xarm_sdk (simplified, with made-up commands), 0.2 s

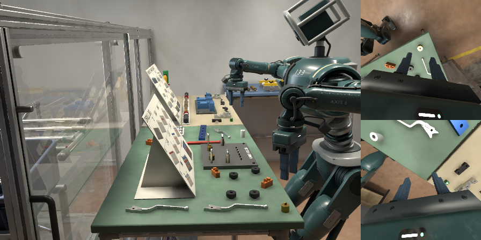R 300 -399 136, 0 -1 -100, 77 -64 1, 56. L 281 501 122, -1 0 -100, 64 77 0, 46. Base. Camera 546 1376 493, 3 -97 -24, -100 -2 -4
right.set_servo_cartesian([300.0, -399.0, 135.7, 179.5, 0.2, 50.0])
right.set_gripper_position(430)
left.set_servo_cartesian([280.6, 501.4, 121.8, -179.8, -0.5, 140.2])
left.set_gripper_position(356)
base.move(0.0, 0.0, 0.0)

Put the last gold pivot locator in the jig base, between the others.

right.set_servo_cartesian([299.9, -399.1, 135.7, 179.5, 0.1, 50.0])
left.set_servo_cartesian([279.9, 500.6, 111.8, -179.8, -0.5, 140.2])
base.move(-0.1, 0.0, 0.0)
